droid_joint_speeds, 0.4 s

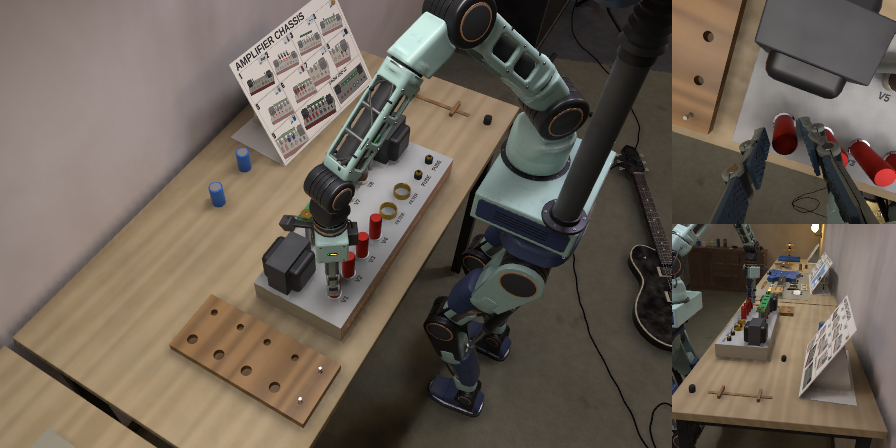R joints -47 39 19 98 -16 46 38, 278 448 951, 0 -1 -100, 59 -81 1, 39. Torso joints 416. Base. Camera -102 1049 2040, 32 -52 -79, -85 -52 0

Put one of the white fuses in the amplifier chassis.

[0.04, -0.21, 0.07, -0.08, 0.10, 0.29, -0.07, 0.71, 0.000, 0.000, 0.000, 0.000]
